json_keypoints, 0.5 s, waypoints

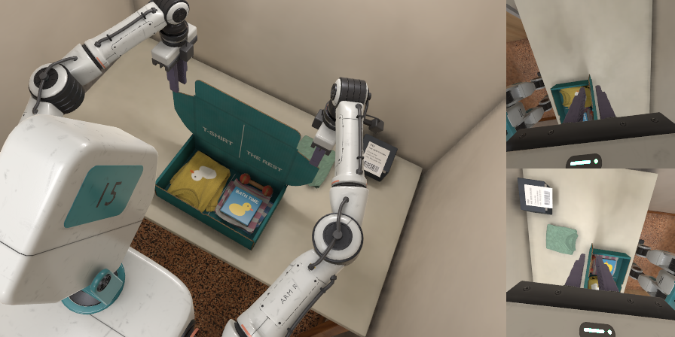R 615 -214 306, 0 0 -100, -100 0 0, 27. L 617 218 306, 0 0 -100, 100 -1 0, 26. Base. Camera 39 -230 1179, 46 14 -88, 48 -87 11
{"right": {"points": [614.7, -213.8, 426.3, 638.9, -213.9, 306.4, 591.4, -213.9, 306.3]}, "left": {"points": [616.9, 218.1, 426.2, 639.6, 218.2, 306.1, 594.0, 218.5, 306.2]}, "base": [0.0, 0.0, 0.000]}

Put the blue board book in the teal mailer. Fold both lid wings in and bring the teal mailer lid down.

{"right": {"points": [613.1, -211.7, 378.7, 629.6, -211.6, 258.6, 595.9, -211.4, 258.7]}, "left": {"points": [614.1, 216.9, 378.9, 631.1, 217.0, 258.9, 597.4, 217.2, 258.9]}}
